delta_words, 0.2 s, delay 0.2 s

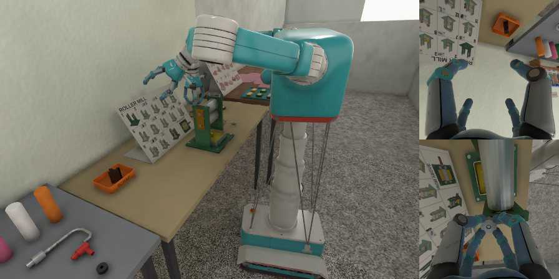R -92 370 1025, 0 100 1, 16 1 -99, 21, tips 0 -17 122, 17 0 122, 0 17 122, -18 0 122. L -212 237 845, -77 63 7, 37 54 -76, 96, tips 0 55 123, 55 0 123, 0 -55 123, -55 0 123. Base. Camera 619, -3 49 87, 100 6 0

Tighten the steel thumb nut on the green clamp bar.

R right 0 cw 23 open 2t500498500i502500500m500502500r498500500 L right 0 open 1t500501500i500500500r499500500 B500500500
